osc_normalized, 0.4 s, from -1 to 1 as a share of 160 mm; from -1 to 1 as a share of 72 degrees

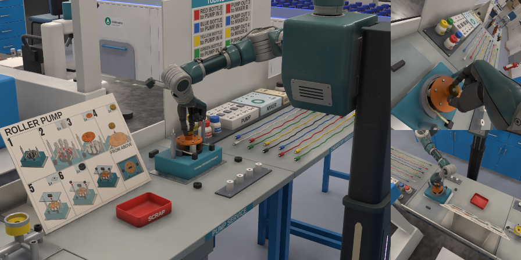R 545 -93 135, -1 -1 -100, 18 -98 1, 13, tips 15 27 124, 15 67 125, 6 43 73, -10 41 65, -21 39 59. Base. Camera -528 1342 768, 55 -76 -33, -81 -59 0

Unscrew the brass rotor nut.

[-0.002, 0.001, 0.002, 0.009, 0.007, 0.482, 1.00, 0.002, 0.027, -0.007, 0.007, -0.033, -0.016, 0.000, 0.001, -0.015, 0.000, 0.000, -0.014, 0.001, 0.001, -0.009, 0.000, 0.000, 0.000]
